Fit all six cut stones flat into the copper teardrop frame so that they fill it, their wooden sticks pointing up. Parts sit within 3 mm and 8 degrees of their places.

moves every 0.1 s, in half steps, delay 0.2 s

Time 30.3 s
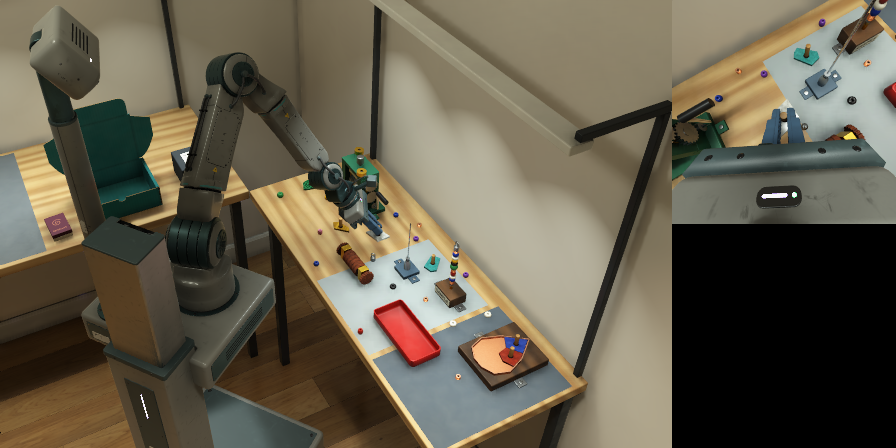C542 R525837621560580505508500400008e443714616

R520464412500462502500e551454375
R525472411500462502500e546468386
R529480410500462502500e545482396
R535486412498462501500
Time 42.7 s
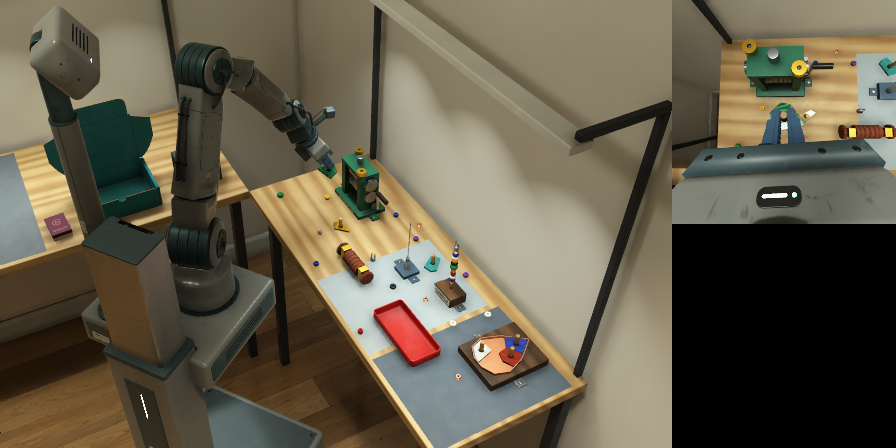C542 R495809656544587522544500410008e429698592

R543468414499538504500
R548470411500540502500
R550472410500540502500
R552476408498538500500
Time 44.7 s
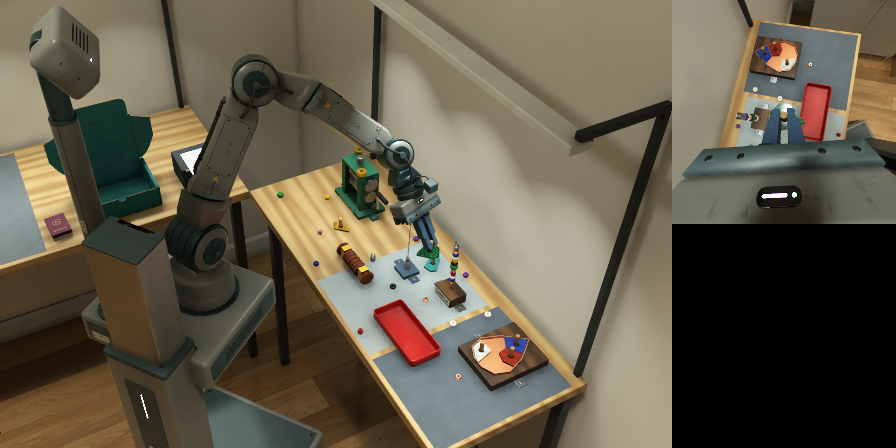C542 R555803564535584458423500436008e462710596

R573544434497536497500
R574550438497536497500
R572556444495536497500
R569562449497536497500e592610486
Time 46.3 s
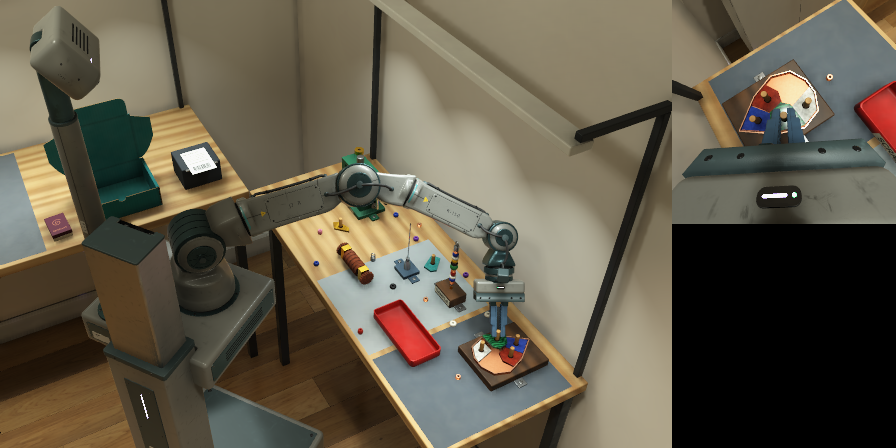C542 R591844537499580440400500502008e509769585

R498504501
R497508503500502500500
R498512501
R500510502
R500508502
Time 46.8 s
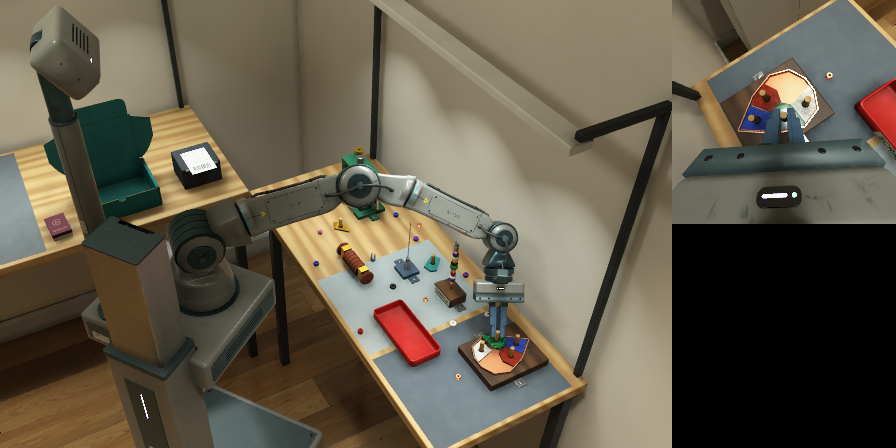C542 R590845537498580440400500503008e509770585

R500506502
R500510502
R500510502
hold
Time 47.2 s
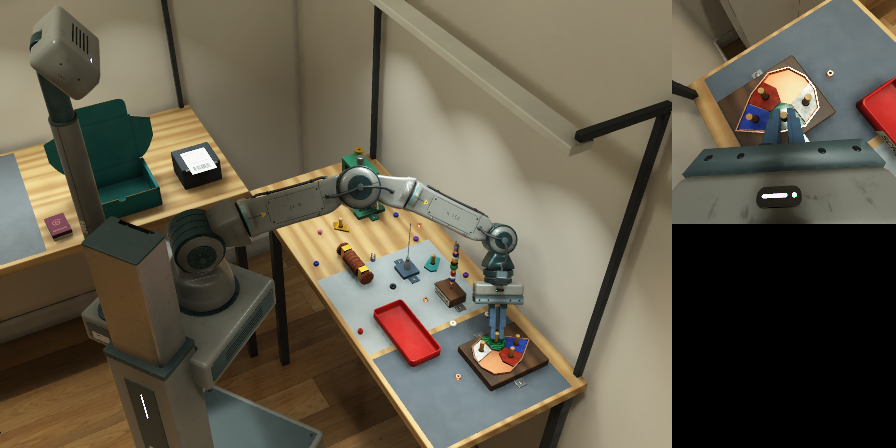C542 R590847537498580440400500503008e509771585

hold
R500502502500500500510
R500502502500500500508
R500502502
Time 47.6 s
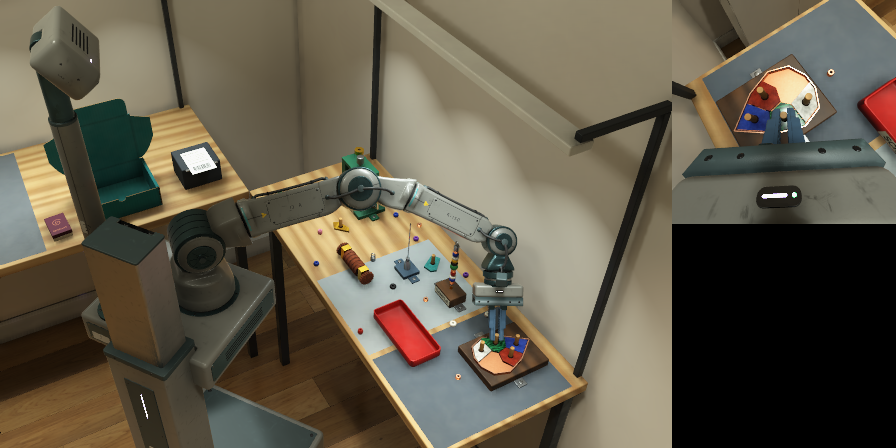C542 R590847537498580440400500503016e509771585

hold
hold
hold
R497480505
R489456512
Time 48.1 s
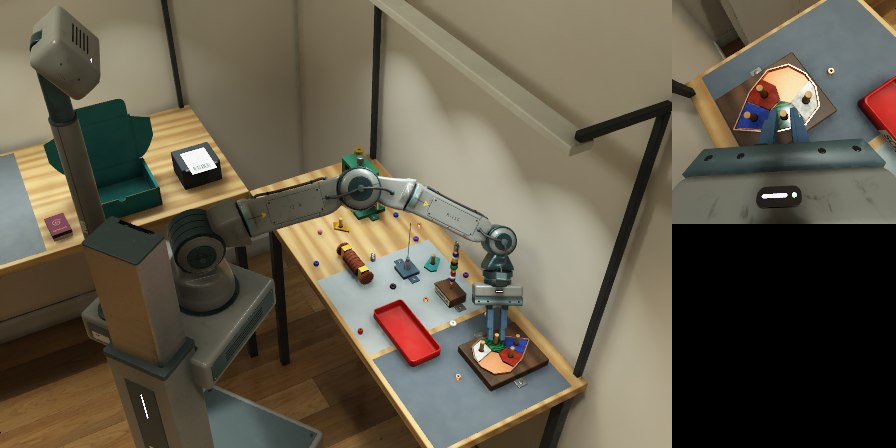C542 R590848538498580440400500503016e509771585

R472430520500498500500
R452420525500496500500
R439414528498494500500e444402558
R432418530498494500527e437406554
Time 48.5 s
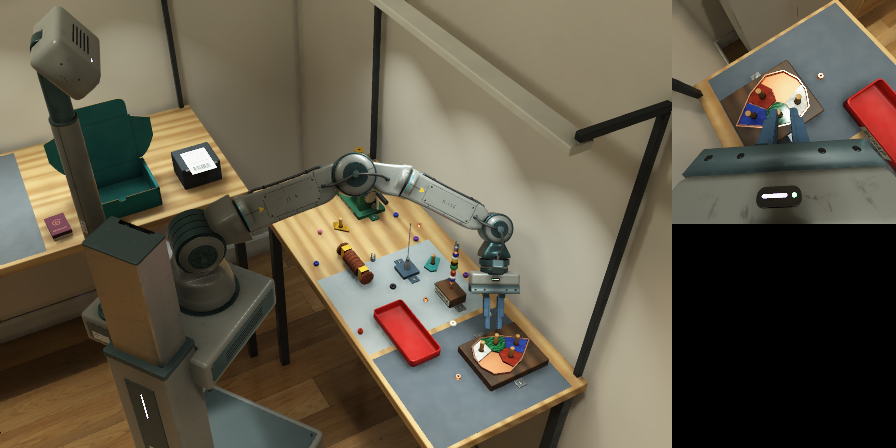C542 R585835541499580440400500502016e504758591

R431422534500494500500e433412545
R431424536
R429426542500496502500
R430430546500494502500
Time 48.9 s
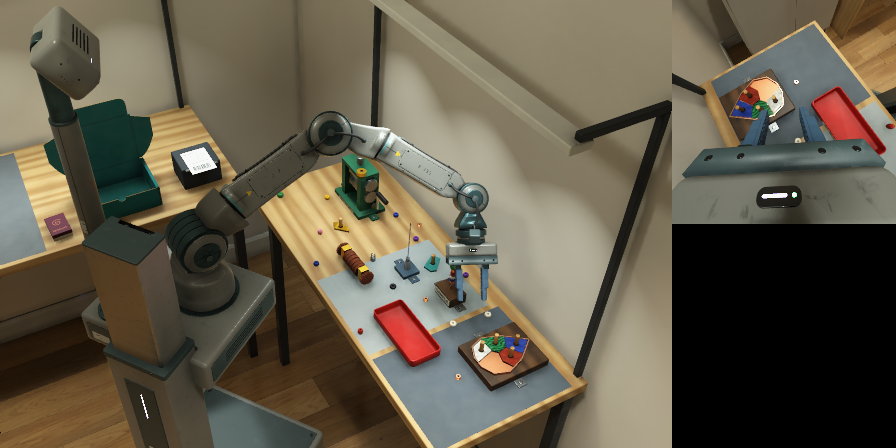C542 R571819548502580440400501497043e490739601

R431434551500494500500
R430438556500494500500
R432442565500494502500
R436448572500494502500e425456520
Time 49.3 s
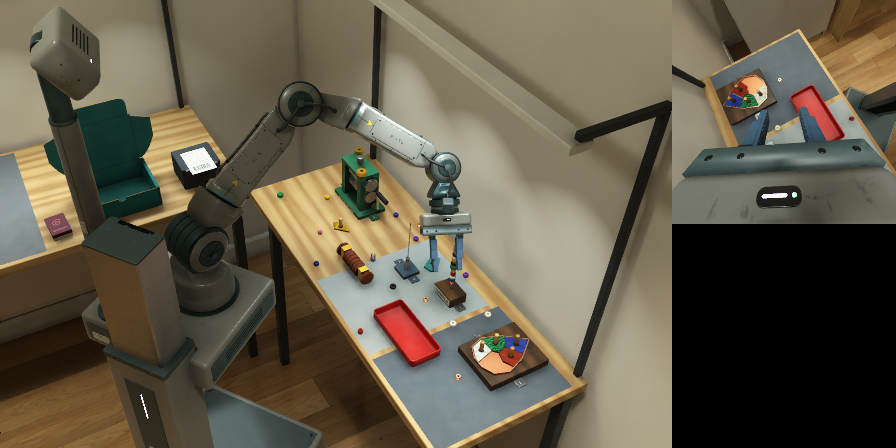C542 R554803560506580440400501492043e473724606

R443458578500494502500e430468523
R449470588500494500500
R459486597498492500500
R468502601498492501500
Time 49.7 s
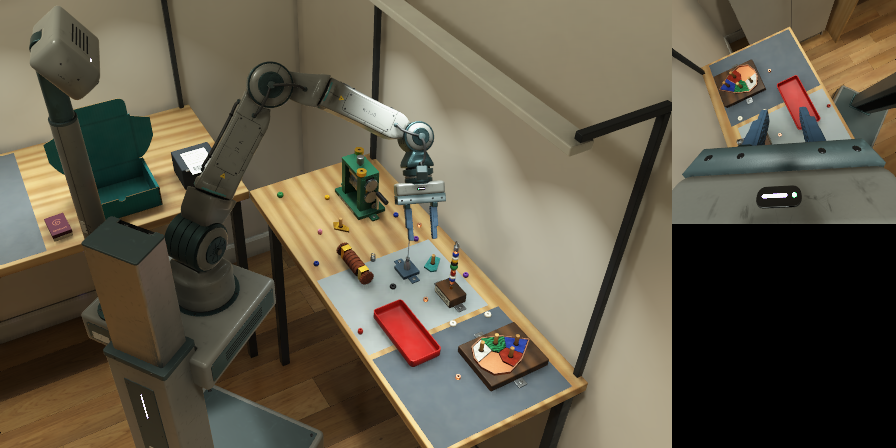C542 R544796575508580440401500488043e457716610

R482520603496492501500
R495538600496492499500
R507554593496492499500
R517564585496492499500e517562554
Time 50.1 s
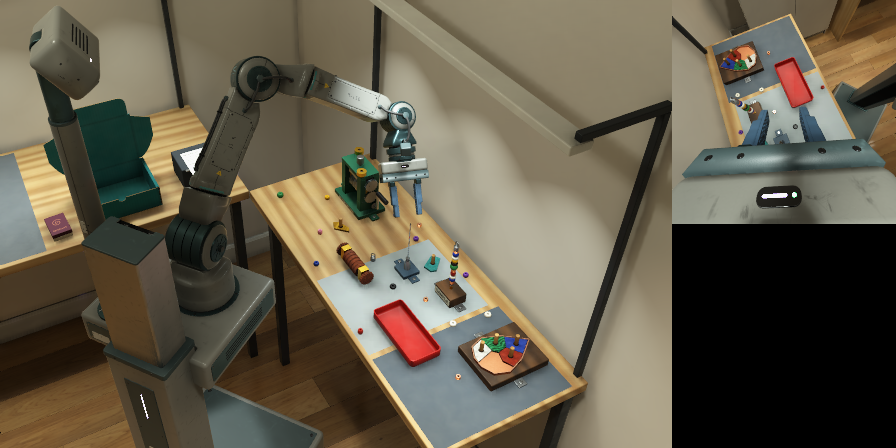C542 R539799596512578439402500481043e452719618

R526574577496494499500
R530580570496494499500
R535584558498494500500
R539588549498492500500
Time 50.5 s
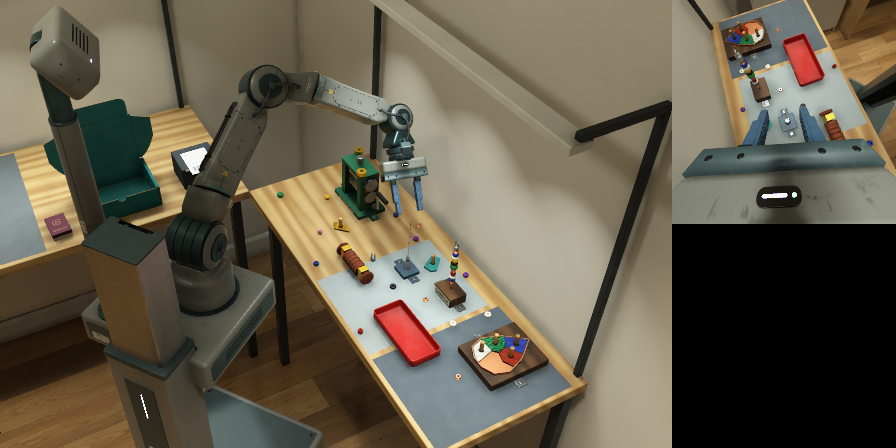C542 R544814612515576437403500477043e457734628

R539590543498492500500
R539592535498494500500
R536584520498494500500
R533574507e529564507
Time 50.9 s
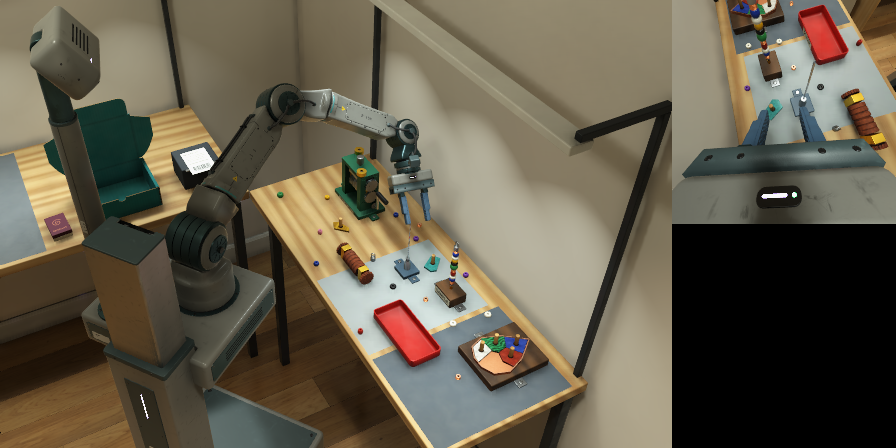C542 R552832621518575436404500472043e466750633

R524554496500496498500e517542504
R513536489e510524502
R505516489
R501504494
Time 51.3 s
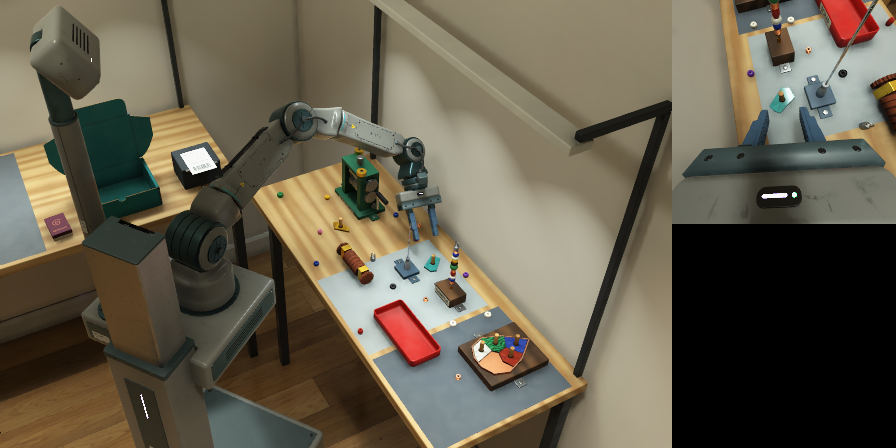C542 R557845621520574436405500470043e471760635

hold
hold
R505510487
R513520472
R517530459
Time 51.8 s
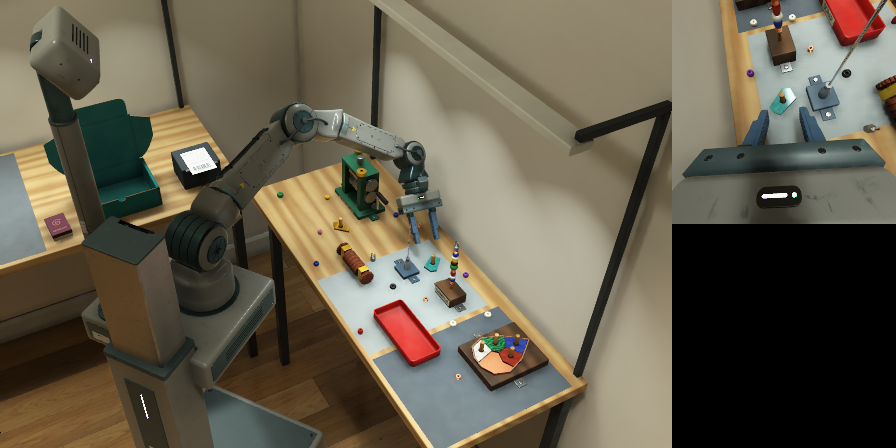C542 R557846620521574436405500470043e471761634

R517530459
R511526466
R508518475
R503510486
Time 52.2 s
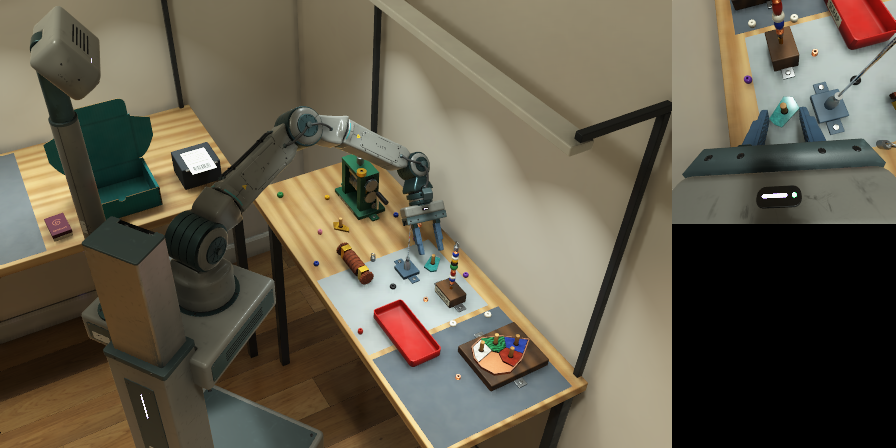C542 R561851613520574436405500470043e475763632

hold
hold
hold
hold
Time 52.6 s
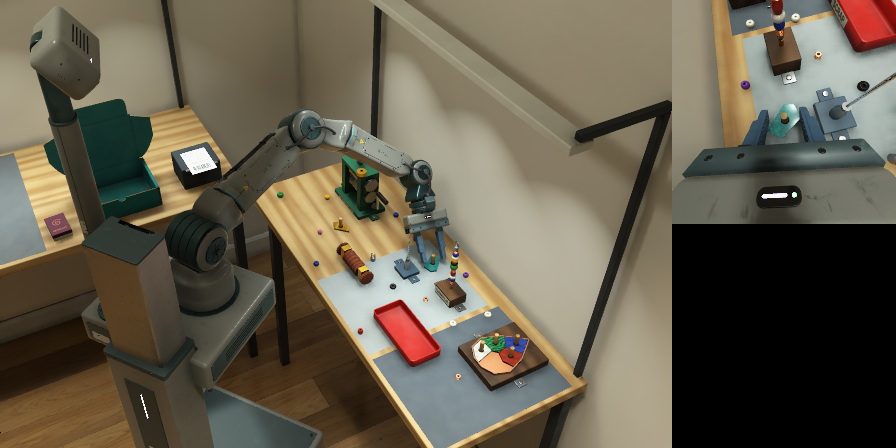C542 R561853610520574436405500470043e476764632

R500500500500500500460
R500500500500500500460
R500500500500500500461
hold
R500496500
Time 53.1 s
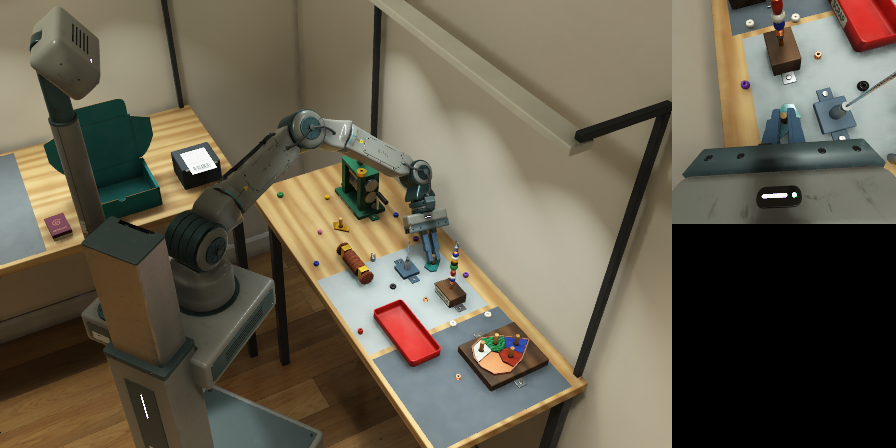C542 R561853610520574436405500470008e476764632

R500476500
R499452498
R497422495500494500500
R494404490500486500500
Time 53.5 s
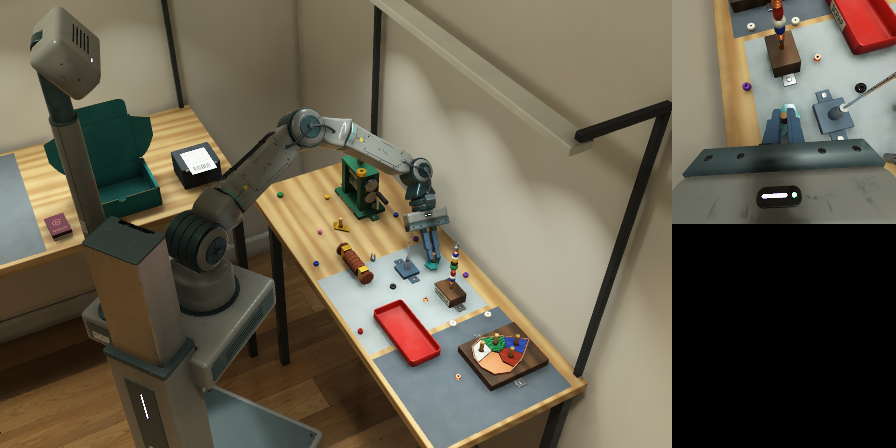C542 R561848610520574436405500470008e475760632

R490396481500478500500e453410490
R487400472498470500500
R486414465498464500500
R486428459498462500500
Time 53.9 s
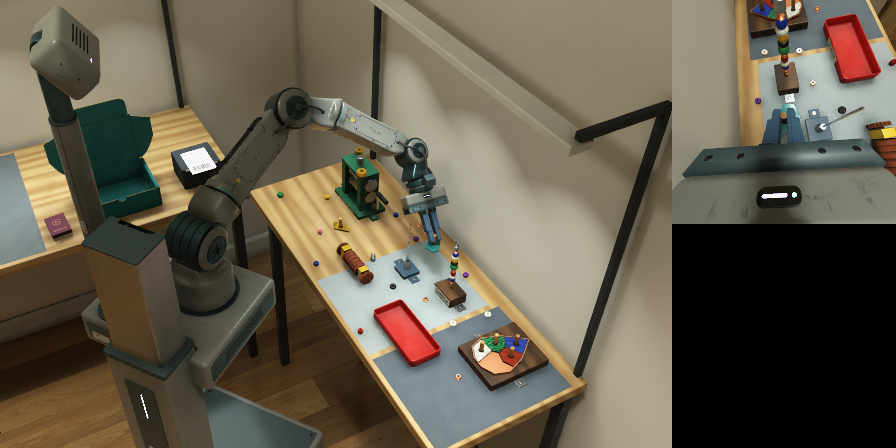C542 R559826606532574441412500453008e466742629

R489442454500462500500
R490454452500464500500
R492464450498464500500
R494470449498462500500
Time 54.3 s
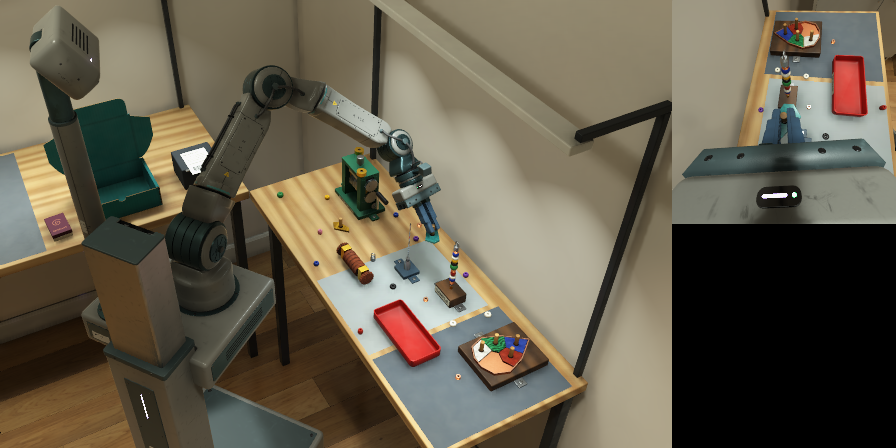C542 R557816598545574451426500433008e456725621

R497476448500462500500
R499478446500462500500
R503484447500462500500
R505490448498462500500
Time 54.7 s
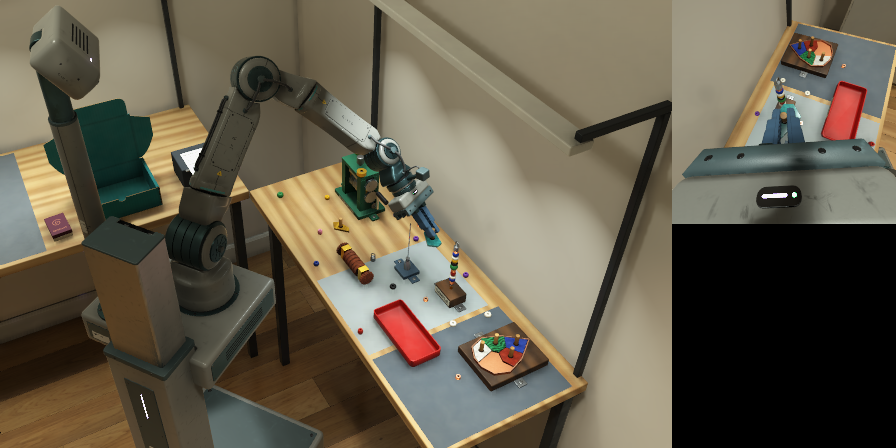C542 R556810585558574466450500413008e452714610

R508494446498462500500
R510496447500462500500
R511498447500462500500
R514500446500462500500
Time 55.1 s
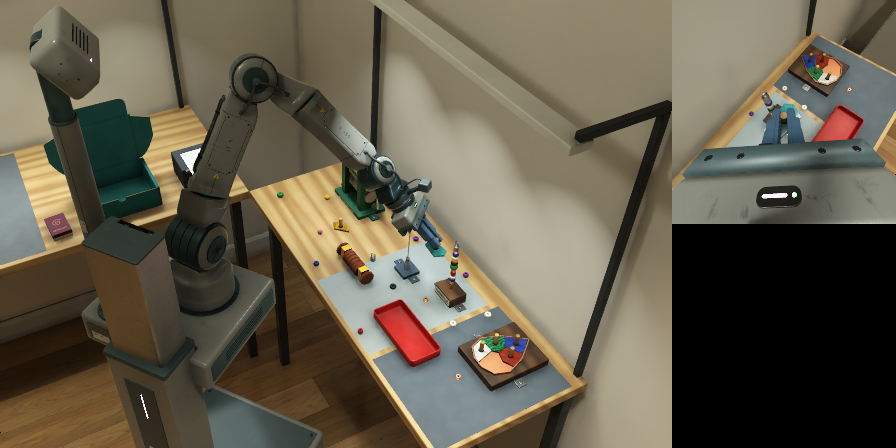C542 R557809576565574481472500404008e454707597

R515504448500462500500
R518504447500462500500
R519506449500462500500
R521506450500462500500
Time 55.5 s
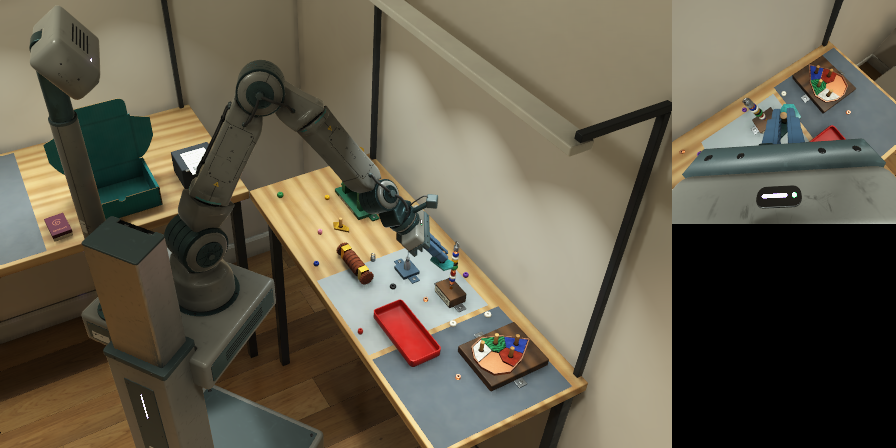C542 R561809565568574499500499400008e461703578

R523510450500462500500
R524514448500462500500
R525516451500462500500
R526516453500462500500e550532457
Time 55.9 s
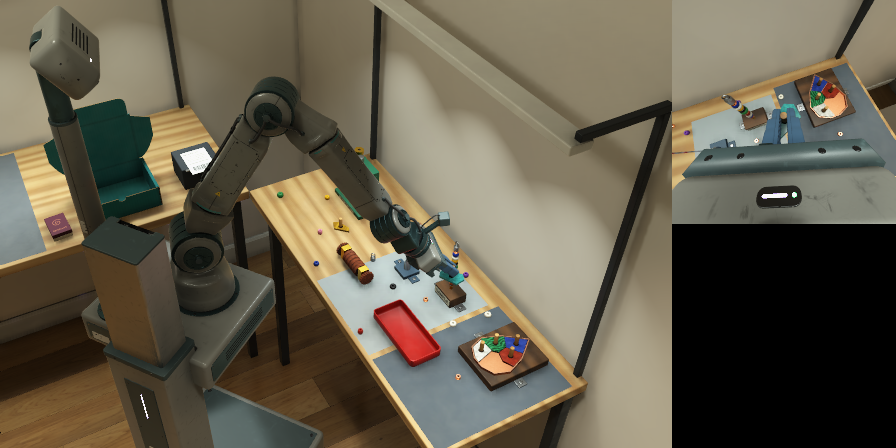C542 R566812554565574521531500405008e468706565

R526518453500462500500
R528518454500462500500
R527520457500462502500
R529520460500462500500
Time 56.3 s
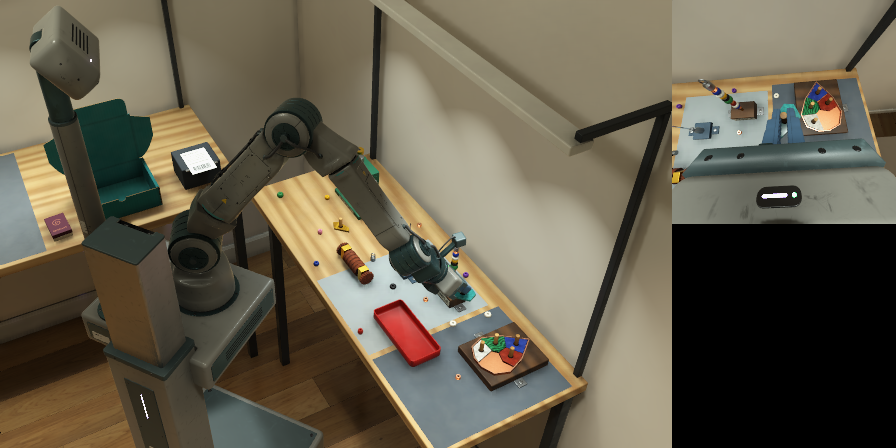C542 R571815546558574536553500415008e479713556

R529522460498462500500
R528524462498462500500
R527528466500462500500
R527530466500462500500
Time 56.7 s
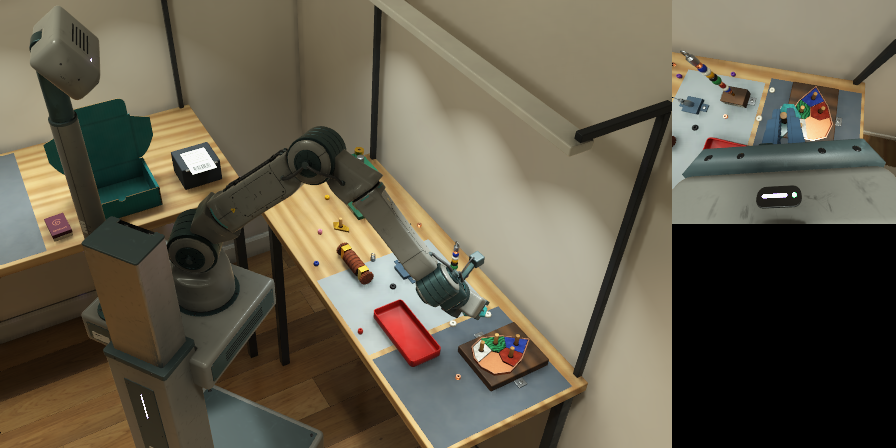C542 R578820536543574551576500435008e490725548

R527532468500464500500
R525536473500462500500
R522544477500462500500
R520552478500464500500
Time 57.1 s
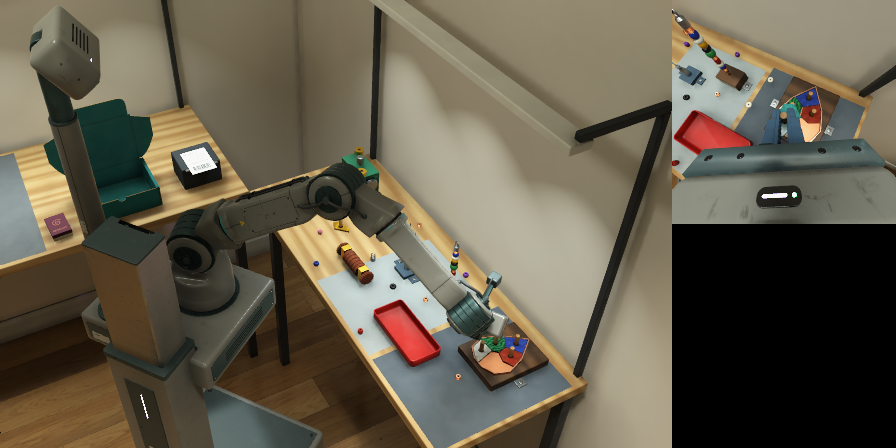C542 R583827530527574561591500459008e500742538

R514560485500470498500
R508562492500478498500
R503554497500488500500
R502540499
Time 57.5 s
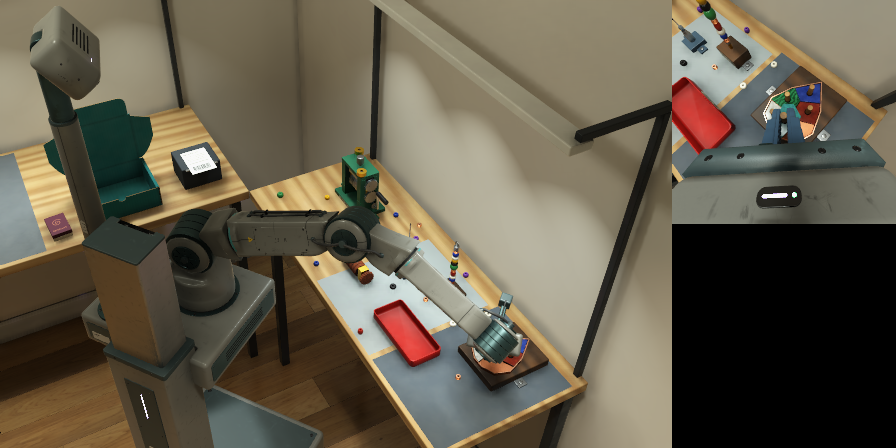C542 R586840527515574566597500478008e506762531

R500522500
hold
hold
hold
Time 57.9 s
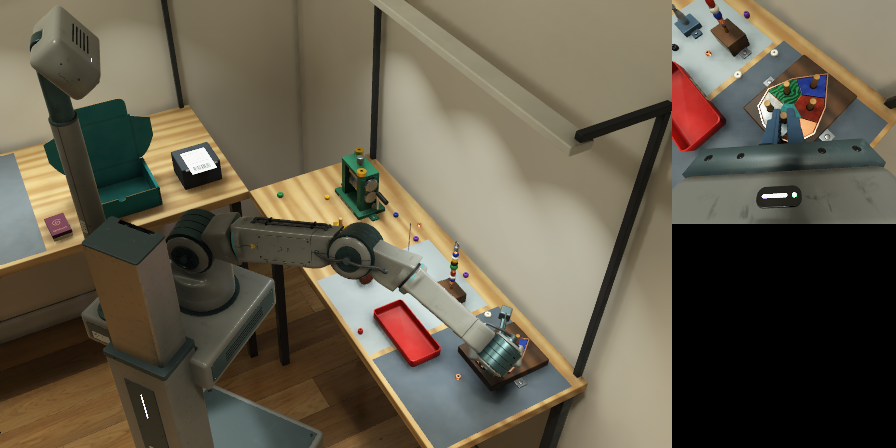C542 R586844527514574566598500478008e507767530

hold
R502506500500498500500
R502512500
R500514500500498500500
R500510500
R498508500
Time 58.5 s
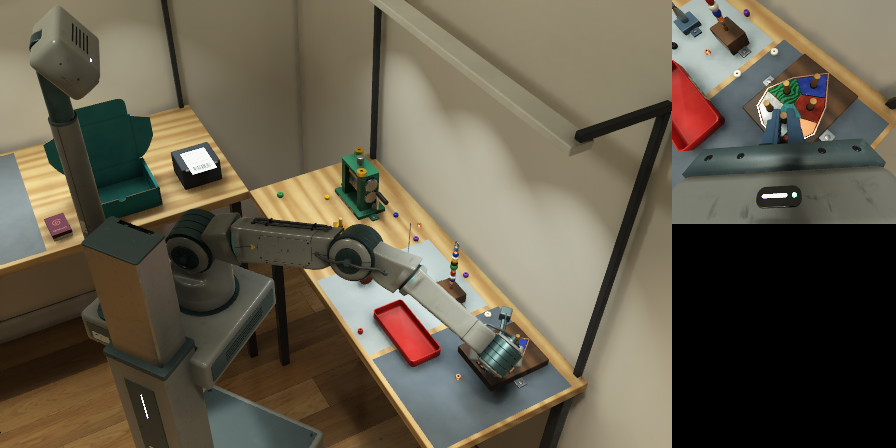C542 R586846527514574566598500479008e508769529

R498508500
R499506498
hold
hold
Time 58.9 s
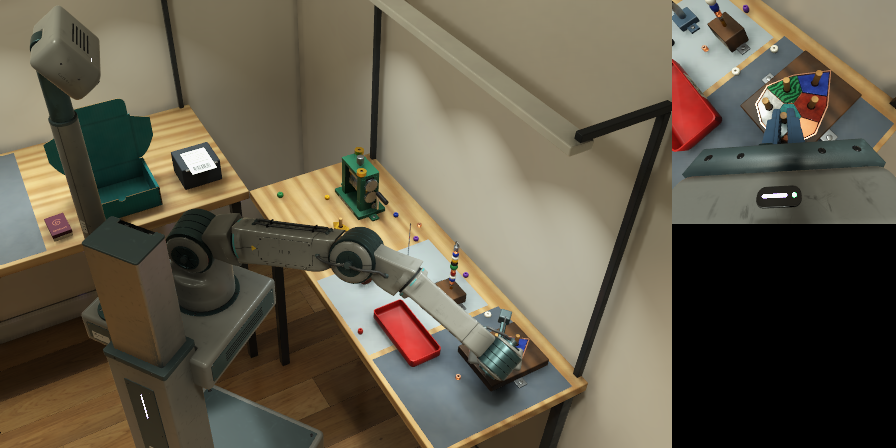C542 R586847527514574566598500480008e508770529

R500504500498500500510
R500504500498500500509
R500500500
hold
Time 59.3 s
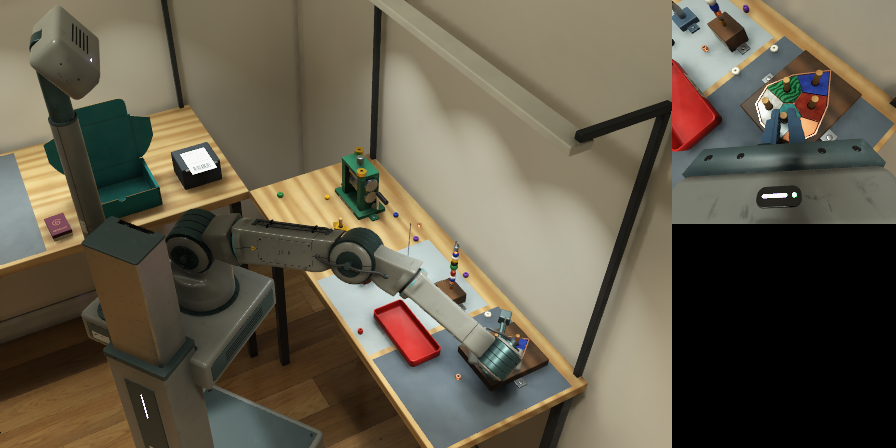C542 R586848527513574565598500480018e508770529

hold
hold
R497476497
R488454497500498500500
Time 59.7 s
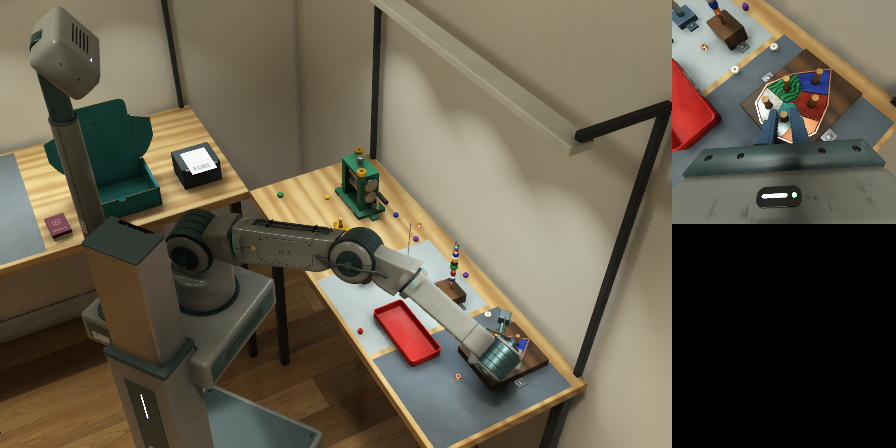C542 R586847527514574565598500480017e508770529

R465442516500496500500
R440448542500492500500
R425460567500490500500
R420480579500490500527e471404550
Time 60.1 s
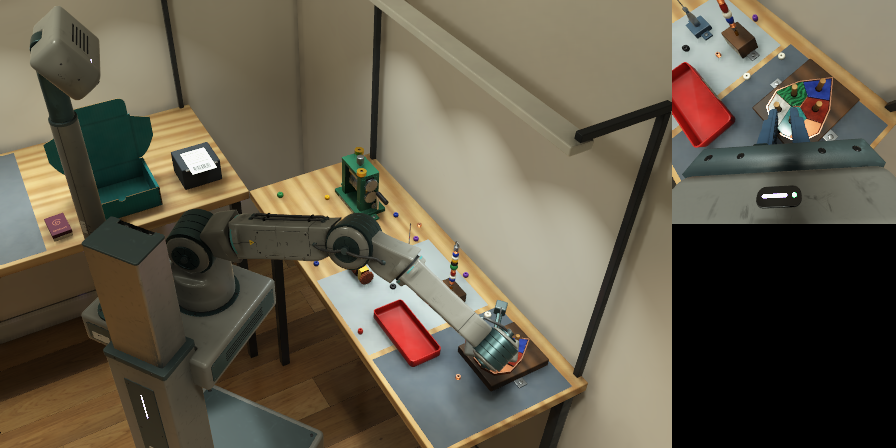C542 R578836532512574566599499483017e505755534

R422496585500492500500e469418548
R422502587500492502500
R423504590500490502500
R426506588500490502500
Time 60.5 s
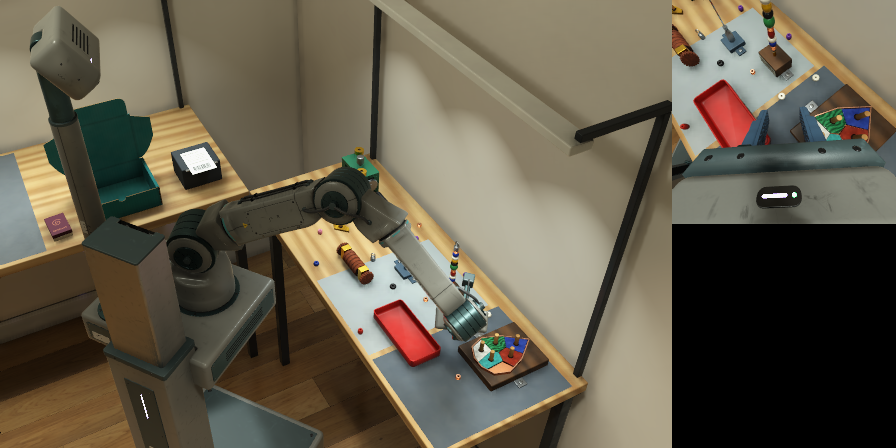C542 R563835547508574566599499488044e499737544

R426508588502492500500
R428510589502492500500
R428510589500492500500
R429508591500490502500
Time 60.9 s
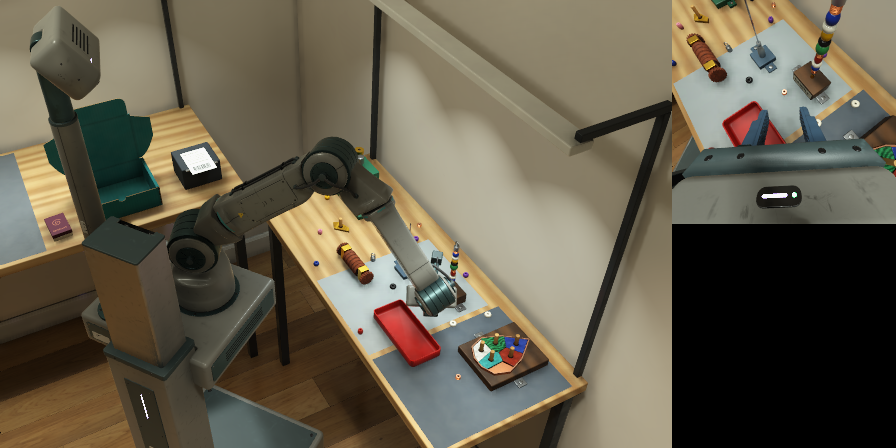C542 R547837566504574567600500494044e493727553

R429508591500490502500
R433508592500490500500
R433508592500490500500
R432506594500490500500
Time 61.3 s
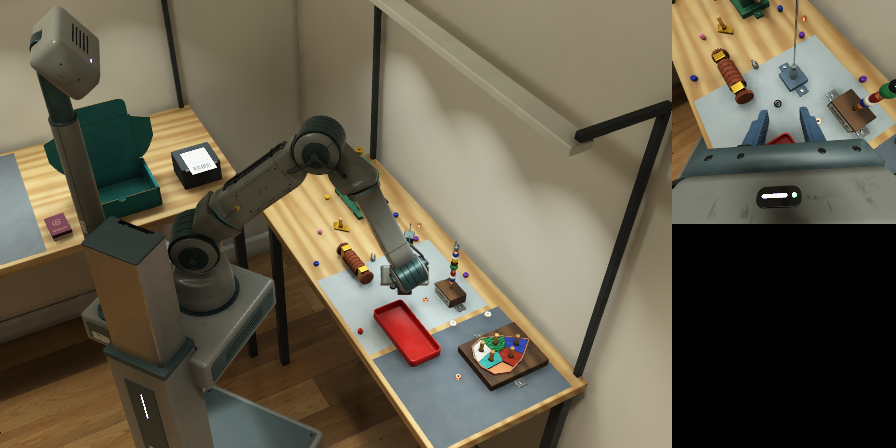C542 R531839588499574567600500502044e488721561

R434506595500490500500
R436504595500490500500
R438502598500490500500
R439502600500488500500
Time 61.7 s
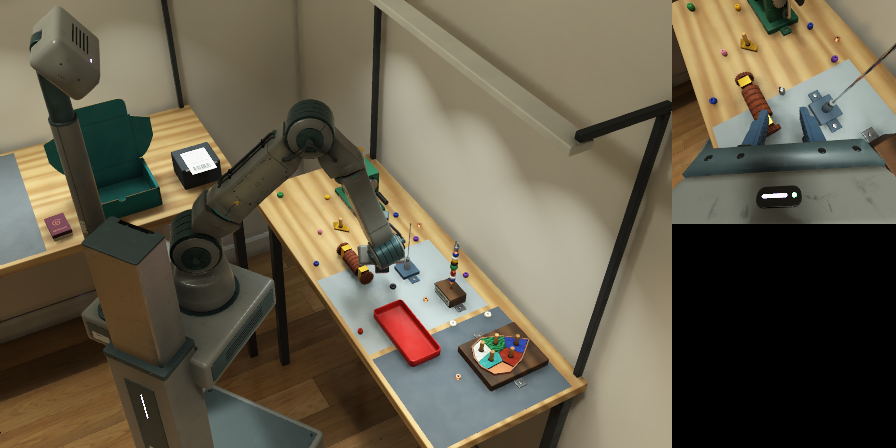C542 R519840605495574567600500508044e483717569

R443502601500486500500
R448502598502486500500
R456508590502486500500
R468516578500488500500
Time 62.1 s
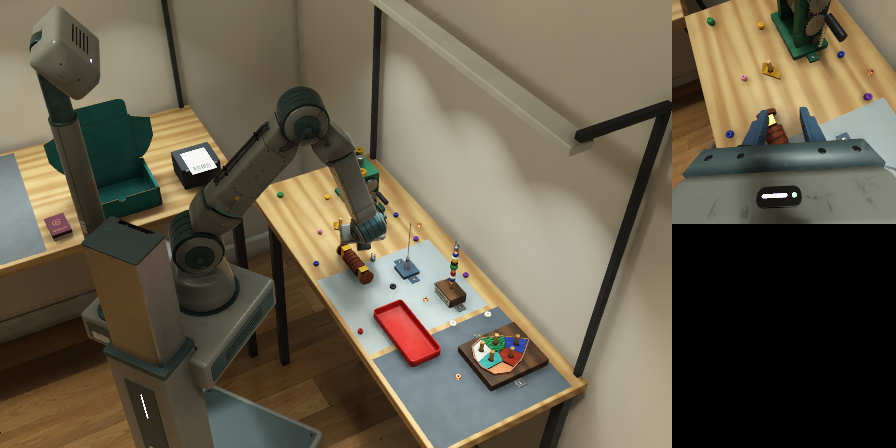C542 R507840625489574566598500518044e479716578

R481520559
R488520538500498500500
R494514517
R499506504
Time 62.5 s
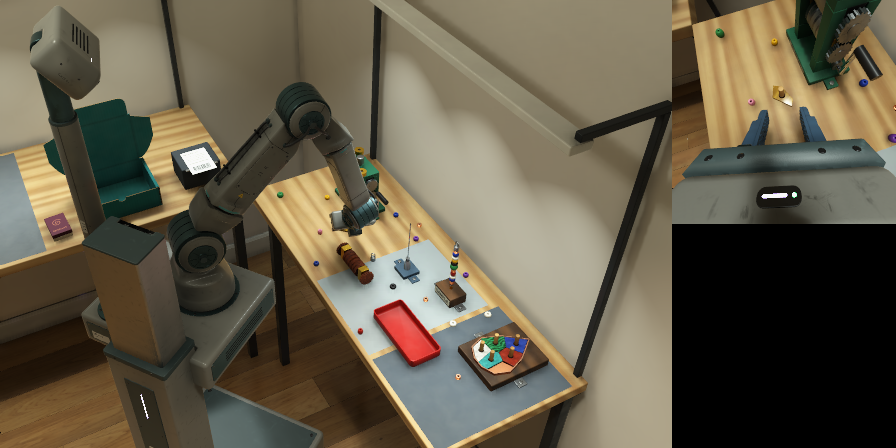C542 R502845639485574565597500523044e480719585

hold
hold
hold
hold
